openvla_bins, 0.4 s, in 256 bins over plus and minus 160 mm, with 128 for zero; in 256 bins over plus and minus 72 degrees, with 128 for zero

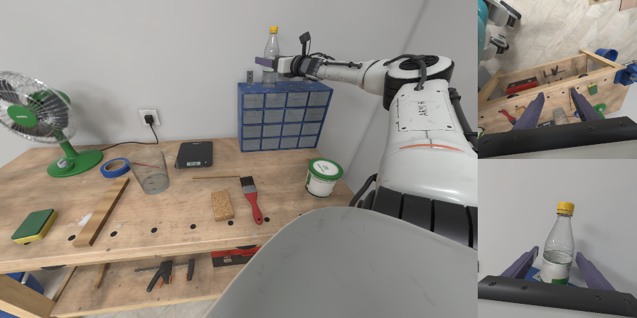R 123 -422 757, -51 -51 70, 86 -30 41, 94. L -284 149 127, -19 51 84, -98 -10 -16, 66. Camera 511, 0 -81 -59

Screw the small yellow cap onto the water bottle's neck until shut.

129 129 127 128 128 128 188 128 128 128 128 128 128 132
